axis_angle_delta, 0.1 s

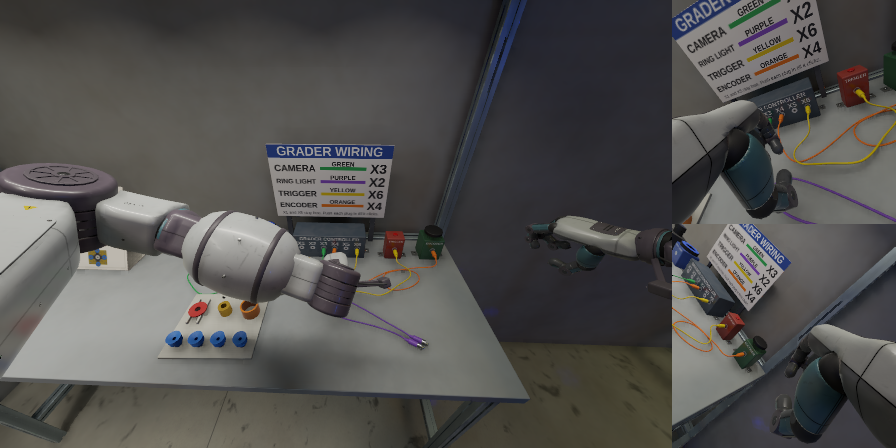R 627 -502 1102, 41 -1 -91, 81 47 36, 16, tips 24 32 133, 26 84 135, 9 54 93. L 616 1 972, 21 -12 -97, -95 -26 -18, 15, tips 24 -34 133, 26 -83 135, 8 -54 93. Base. Camera 187 3 1491, 82 3 -57, 4 -100 0

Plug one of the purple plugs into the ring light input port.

right position: 0.0 0.0 0.0; thumb: 0.0 0.0 0.0; index: -0.1 0.0 0.0; middle: 0.0 0.0 0.0
left position: -2.2 -0.9 -1.5; rotation: 0.27 0.25 -0.93 14.5; gripper: 1.5; thumb: 0.0 0.1 0.0; index: 0.0 0.0 0.0; middle: 0.0 0.0 0.0
base: 0.0 0.0 0.0
